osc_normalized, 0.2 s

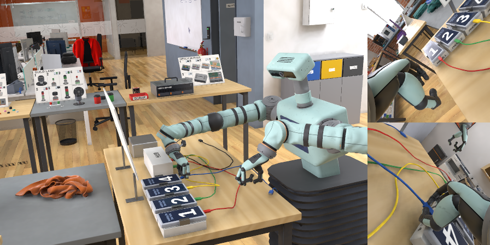R 631 -8 35, 1 13 -99, -23 97 13, 1, tips 15 29 90, 15 48 91, 6 38 52. L 499 334 132, 0 0 -100, -100 0 0, 14, tips 14 -21 90, 14 -58 92, 5 -36 63. Base. Camera 1007 1390 696, -26 -93 -28, -96 28 -5

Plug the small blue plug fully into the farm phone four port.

[0.007, 0.006, -0.005, 0.000, 0.000, 0.000, 1.00, -0.001, 0.014, -0.016, 0.000, -0.013, -0.018, 0.000, 0.000, 0.000, 0.000, 0.000, 0.000, 0.000, 0.000, 0.000, 0.65, 0.000, 0.000, 0.000, 0.000, 0.000, 0.000, 0.000, 0.000, 0.000, 0.000, 0.000, 0.000]
